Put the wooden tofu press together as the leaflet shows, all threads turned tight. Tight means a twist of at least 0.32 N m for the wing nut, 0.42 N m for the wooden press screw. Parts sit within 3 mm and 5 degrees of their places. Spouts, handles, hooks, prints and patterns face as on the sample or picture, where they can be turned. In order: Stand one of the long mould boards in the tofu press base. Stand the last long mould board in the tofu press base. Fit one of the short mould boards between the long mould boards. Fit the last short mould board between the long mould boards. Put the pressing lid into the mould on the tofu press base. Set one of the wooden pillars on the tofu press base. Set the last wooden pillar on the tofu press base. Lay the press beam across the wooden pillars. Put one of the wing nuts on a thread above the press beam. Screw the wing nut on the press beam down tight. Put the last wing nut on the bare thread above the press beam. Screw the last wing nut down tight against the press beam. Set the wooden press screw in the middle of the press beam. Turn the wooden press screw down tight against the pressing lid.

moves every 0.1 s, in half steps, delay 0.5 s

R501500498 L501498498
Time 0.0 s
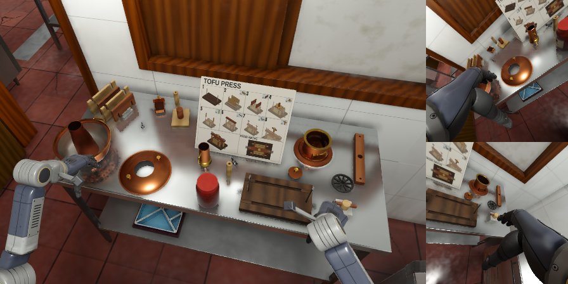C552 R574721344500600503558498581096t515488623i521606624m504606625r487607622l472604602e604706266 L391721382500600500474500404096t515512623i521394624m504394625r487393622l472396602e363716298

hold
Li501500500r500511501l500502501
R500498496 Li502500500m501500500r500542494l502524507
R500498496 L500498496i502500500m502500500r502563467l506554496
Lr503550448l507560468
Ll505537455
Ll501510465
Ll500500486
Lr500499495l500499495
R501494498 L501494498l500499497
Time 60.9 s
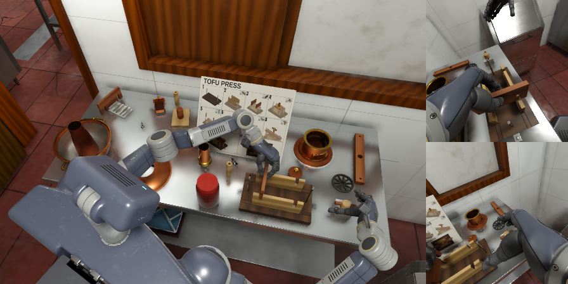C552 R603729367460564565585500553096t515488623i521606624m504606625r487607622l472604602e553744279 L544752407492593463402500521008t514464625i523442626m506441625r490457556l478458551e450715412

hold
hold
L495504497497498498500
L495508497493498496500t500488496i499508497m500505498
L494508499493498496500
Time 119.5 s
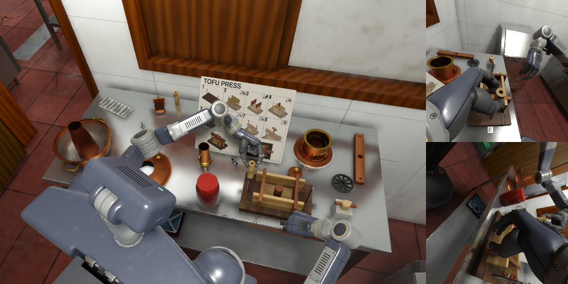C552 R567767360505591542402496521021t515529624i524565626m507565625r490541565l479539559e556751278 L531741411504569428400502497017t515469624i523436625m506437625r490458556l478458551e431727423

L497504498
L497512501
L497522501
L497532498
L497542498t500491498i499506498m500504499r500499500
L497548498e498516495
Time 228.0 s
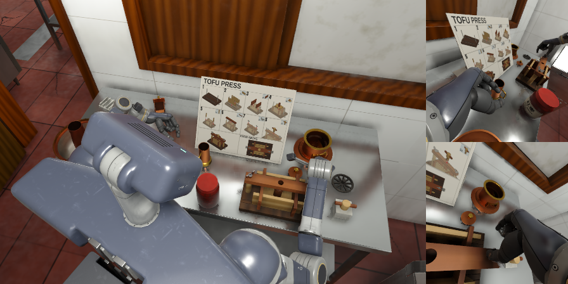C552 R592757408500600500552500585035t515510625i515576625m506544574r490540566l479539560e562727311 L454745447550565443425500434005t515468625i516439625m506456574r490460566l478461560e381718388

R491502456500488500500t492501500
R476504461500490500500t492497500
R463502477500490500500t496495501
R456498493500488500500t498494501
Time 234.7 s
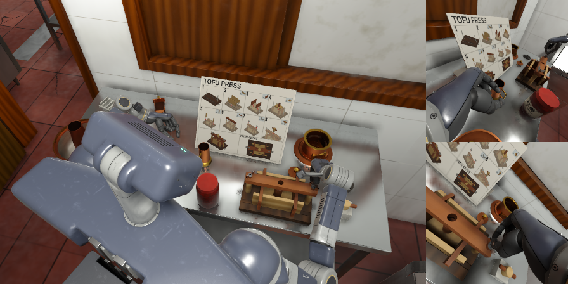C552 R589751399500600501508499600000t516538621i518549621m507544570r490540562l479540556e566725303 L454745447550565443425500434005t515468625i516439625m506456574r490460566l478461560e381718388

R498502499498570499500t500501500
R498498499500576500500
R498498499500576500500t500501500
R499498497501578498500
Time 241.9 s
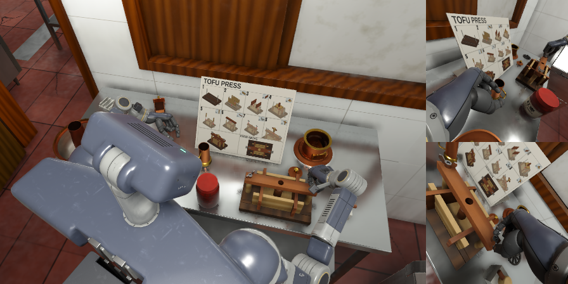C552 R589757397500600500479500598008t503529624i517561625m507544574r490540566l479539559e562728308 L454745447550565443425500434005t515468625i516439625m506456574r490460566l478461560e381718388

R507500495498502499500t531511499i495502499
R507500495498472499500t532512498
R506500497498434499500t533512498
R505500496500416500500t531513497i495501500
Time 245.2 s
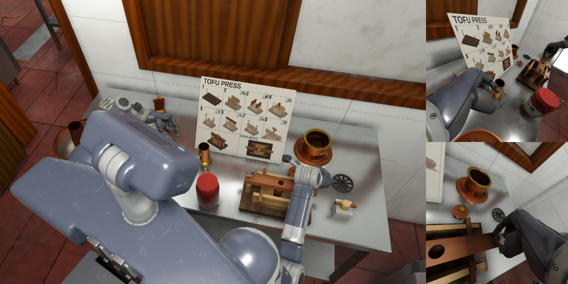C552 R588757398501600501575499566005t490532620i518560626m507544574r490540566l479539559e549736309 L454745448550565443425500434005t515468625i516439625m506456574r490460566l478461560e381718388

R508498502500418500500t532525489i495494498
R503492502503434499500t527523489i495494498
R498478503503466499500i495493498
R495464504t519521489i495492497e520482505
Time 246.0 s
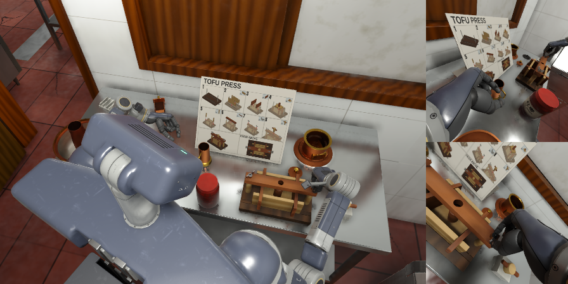C552 R591757396500600500494500600003t518536623i515565626m507544574r490540566l479539559e560730306 L455745447550565443425500434005t515468625i516439625m506456574r490460566l478461560e381718389

Rt516519491i497486496
R494458506t516518491i498485495
Rt515518492i498484495
Rt515518492i499484494
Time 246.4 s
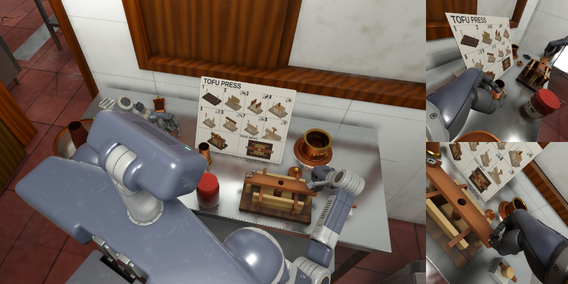C552 R591756396499600498488502599005t519535624i515566627m507544574r490540566l479539559e562729306 L455745448550565443425499434005t515468625i516439625m506456574r490460566l478461560e381718388

Rt512516493
R497502498t491490504i498503501
R503496499t486483507i498509503
R503480499t485485506
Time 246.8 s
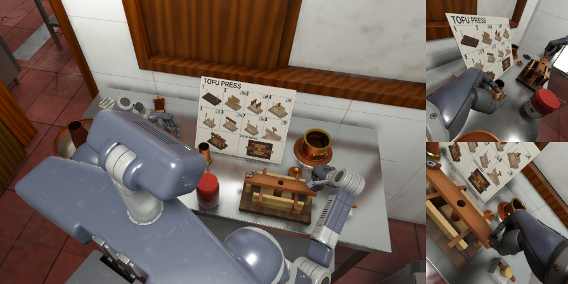C552 R590754396500600498489501599006t519534624i515566627m507544574r490540566l479539559e562728306 L455745447550565443425499434005t515468625i516439625m506456574r490460566l478461560e380718388

R501468498t491492502i499505501
R498464496
R496474495
hold
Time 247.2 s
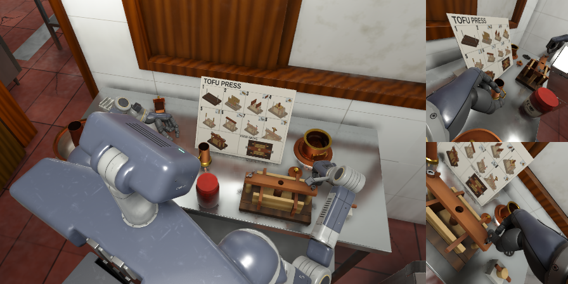C552 R589749397501600501490499599000t527544620i516555623m507544574r490540566l479539559e563727307 L454745447550565443425500434005t515468625i516439625m506456574r490460566l478461560e381718388

hold
hold
hold
hold
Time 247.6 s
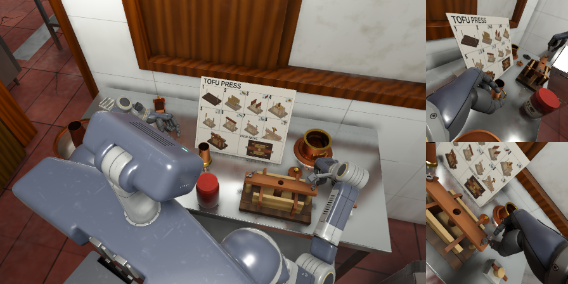C552 R590743397500600501490500599004t515533624i516561625m507544574r490540566l479539559e565725308 L455745447550565443425500434005t515468625i516439625m506456574r490460566l478461560e381718388

R497498501
R496498507
hold
hold
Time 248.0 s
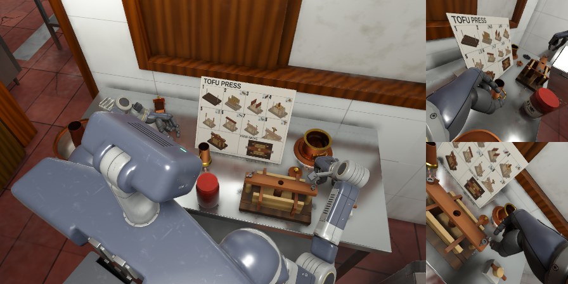C552 R590742397500600501490499599005t515533624i515561625m507544574r490540566l479539559e566725308 L454745447550565443425500434005t515468625i516439625m506456574r490460566l478461560e381718388

R501498498500492500500
R499500497500482500500
R498514495500478500500
R498526495502480501500
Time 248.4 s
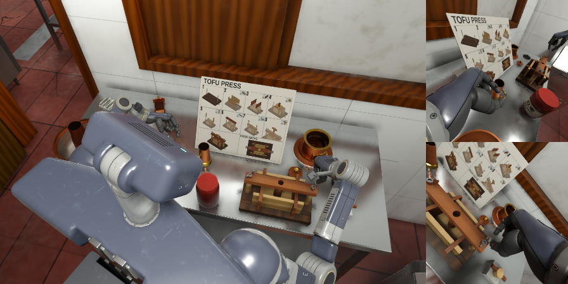C552 R589742398500600501490500599005t515533624i515561625m507544574r490540566l479539559e566724309 L454745447550565443425500434005t515468625i516439625m506456574r490460566l478461560e381718388

R500522496502480501500
R499510497500478500500
R499512497500478500500
R499520497500480500500
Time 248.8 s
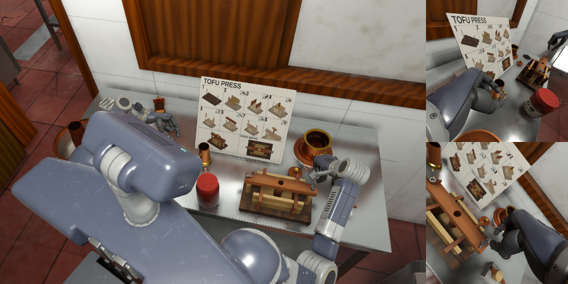C552 R589742398500600500483500599005t515533624i515561625m507544574r490540566l479539559e567723310 L454745447550565443425500434005t515468625i516439625m506456574r490460566l478461560e381718388

R499524497500480500500
R499522497500484500500
R499514497500514500500
R499504497500548500500
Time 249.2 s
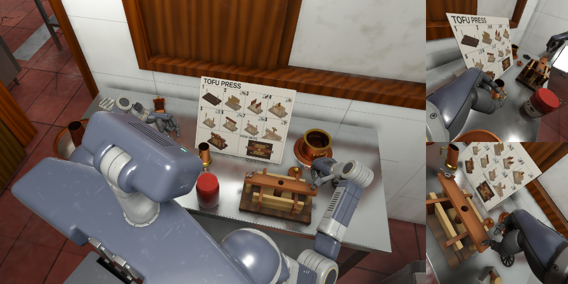C552 R589746398500600501468499595005t515533624i515561625m507544574r490540566l479539559e567723310 L454745447550565443425500434005t515468625i516439625m506456574r490460566l478461560e381718388

R499498497500562500500e474532474
R498496496500564500500
R499498497500564500500
R498500499501564498500
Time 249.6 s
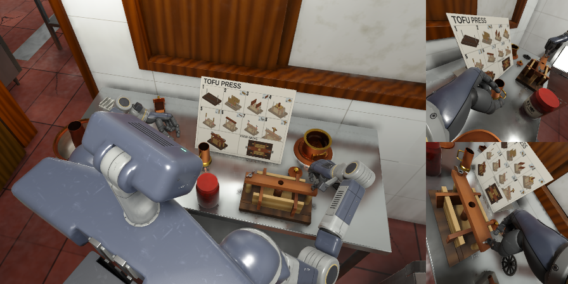C552 R589751398500600500455500589005t515533624i515561625m507544574r490540566l479539559e568722312 L454745447550565443425500434005t515468625i516439625m506456574r490460566l478461560e381718388

R497500501500564500500t502500501
R496500500500564500500
R494500499500564500500t506500501i500501501
R494500499500558500500t508500500
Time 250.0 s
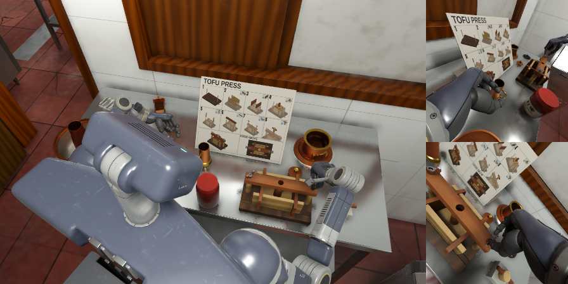C552 R589752397500600500494500600005t514532624i515561625m507544574r490540566l479539559e562728307 L454745447550565443425500434005t515468625i516439625m506456574r490460566l478461560e381718388

R493500501500536500500t511500501
R490502501499514502500t512499501
Rt502500500
Rt497500500
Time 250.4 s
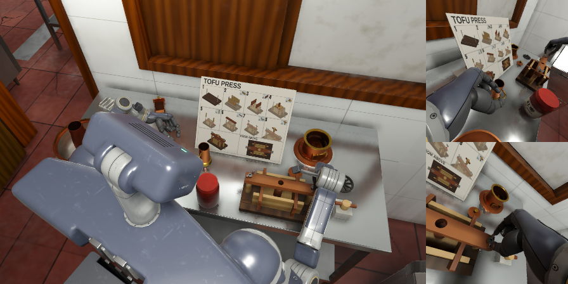C552 R590752397500600501541499591005t510532624i516561625m507544574r490540566l479539559e555733307 L455745447550565443425500434005t515468625i516439625m506456574r490460566l478461560e381718388

R502502497500496500500
R502502497500482500500
R499500497497470501500e515492490
R499488497497476501500
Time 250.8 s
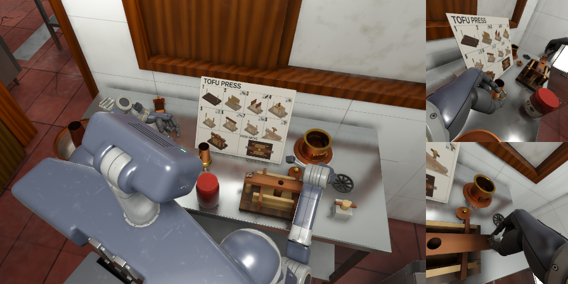C552 R589752398501600501565499576006t518532625i516562626m507544574r490540566l479539559e552735309 L454745447550565443425500434005t515468625i516439625m506456574r490460566l478461560e381718388

R502474497500490500500
R499464497
R499464497
R499478497
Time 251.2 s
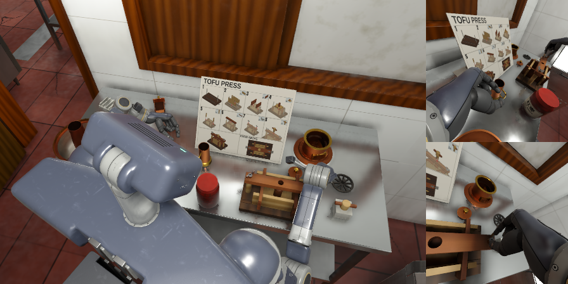C552 R589752398501600501561499579005t516532625i516561626m507544574r490540566l479539559e553734309 L454745447550565443425500434005t515468625i516439625m506456574r490460566l478461560e381718388

hold
hold
hold
hold
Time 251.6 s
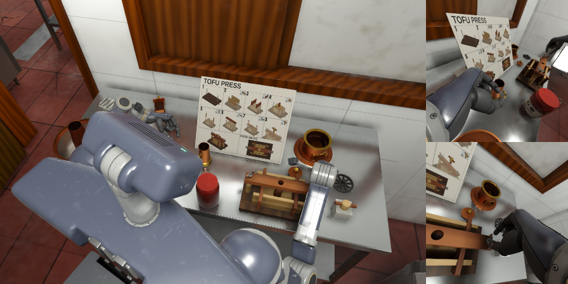C552 R589747398500600500552499585006t515532625i516562626m507544574r490540566l479539559e556732309 L454745447550565443425500434005t515468625i516439625m506456574r490460566l478461560e381718388

hold
R502500497
hold
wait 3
R498498495
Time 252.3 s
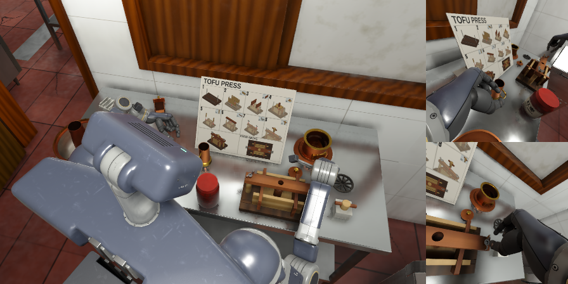C552 R589745398500600500552499585006t515532625i516562626m507544574r490540566l479539559e557731309 L454745447550565443425500434005t515468625i516439625m506456574r490460566l478461560e381718388

hold
R500500496500498500500
R499500497500484500500
R499502497500470500500
R502522497500464500500
R503540495502464501500
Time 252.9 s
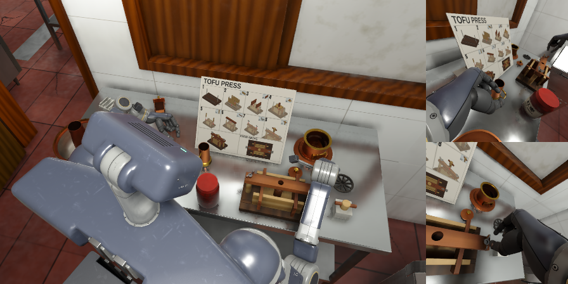C552 R589745397500600500552499585006t515532625i516562626m507544574r490540566l479539559e557731309 L454745447550565443425500434005t515468625i516439625m506456574r490460566l478461560e381718388

R501534494502464501500
R501514494500462500500
R500502496500458500500
R501500498500452500500e530476503
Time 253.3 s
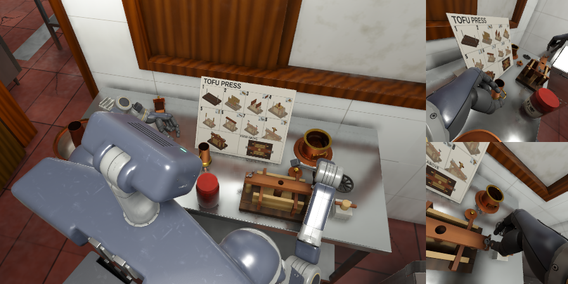C552 R589745397501600500539500592006t515532625i516562626m507544574r490540566l479539559e558731308 L454745447550565443425500434005t515468625i516439625m506456574r490460566l478461560e381718388

R501500498500450500500
R499500497502452501500
R499508497502456501500
R499518497500460500500
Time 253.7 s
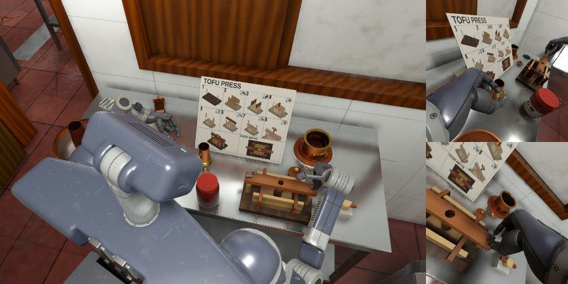C552 R590751397500600500511500599006t515532625i516562626m507544574r490540566l479539559e558731306 L454745447550565443425500434005t515468625i516439625m506456574r490460566l478461560e381718388

R499524497500462500500
R499524497500470500500
R499514497500506500500
R499506497500544500500
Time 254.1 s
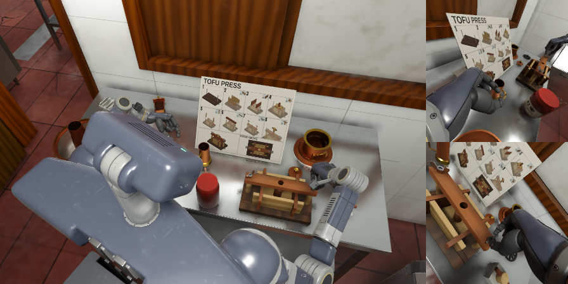C552 R590752397500600501475499597006t515532625i516562626m507544574r490540566l479539559e564726308 L454745447550565443425500434005t515468625i516439625m506456574r490460566l478461560e381718388

R499500497500562500500t500501499i500499499
R499498497500564500500t500501499e468532475
R499498497501564498500
R499498497501564498500
